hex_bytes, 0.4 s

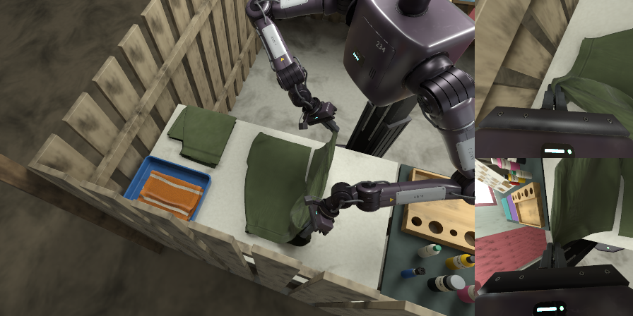R 278 955 590, 67 70 -26, -65 72 25, 4. L 137 1054 226, -53 75 -40, -1 47 89, 2. Base. Camera 1211, -8 89 45, 100 9 0

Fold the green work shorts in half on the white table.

7E18FC6E36E77FB80BF1992C83D8127C982C62CFFF800800800
